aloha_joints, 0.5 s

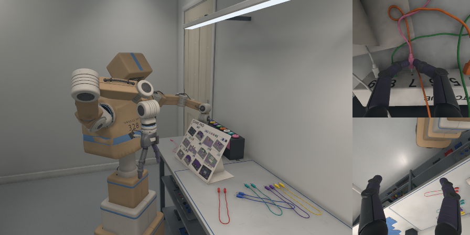R joints 145 42 -130 118 -72 33 68, 338 -319 270, 0 0 -100, 0 100 0, 126, tips 0 -74 146, 0 74 147. L joints 59 74 -71 89 -78 -7 52, 312 522 28, 0 -1 -100, -64 77 -1, 4, tips 0 11 144, 0 -10 145. Torso joints 512. Base. Camera 777 -1081 699, -38 89 -25, 92 39 0
[1.033, 1.297, -1.231, 1.554, -1.367, -0.131, 0.906, 0.03, 0.000, 0.011, 0.144, 0.000, -0.010, 0.145, 2.529, 0.729, -2.273, 2.065, -1.256, 0.576, 1.185, 1.00, 0.000, -0.074, 0.146, 0.000, 0.074, 0.147, 0.512, 0.000, 0.000, 0.000]

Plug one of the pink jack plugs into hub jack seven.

[1.054, 1.274, -1.229, 1.478, -1.381, -0.124, 0.853, 0.00, 0.000, -0.022, 0.122, 0.000, 0.035, 0.108, 2.529, 0.729, -2.273, 2.065, -1.255, 0.575, 1.186, 1.00, 0.000, -0.074, 0.146, 0.000, 0.074, 0.147, 0.512, 0.000, 0.000, 0.000]
